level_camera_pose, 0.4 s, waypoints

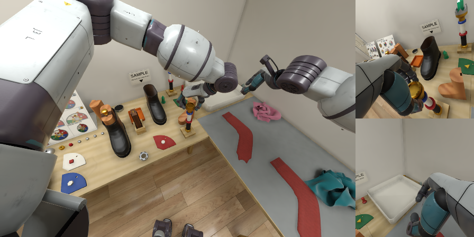R 330 383 499, -37 87 33, 61 -4 79, 18, tips 24 31 133, 25 85 135, 9 55 93. L 68 482 467, -2 100 4, 95 3 -32, 44, tips 22 -25 153, 34 -90 154, 9 -89 154. Base. Camera 1503, 0 78 62, 100 0 0
R582596375463587533561496579018t500500500i500500500m500500500 L517621367498600504595503468044t500500500i500500500m500500500 B500500500

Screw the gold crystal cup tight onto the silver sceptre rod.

R582596375463587533561496579019m500500499 L517621367501600504562503422030t500484497i499509499m500507498
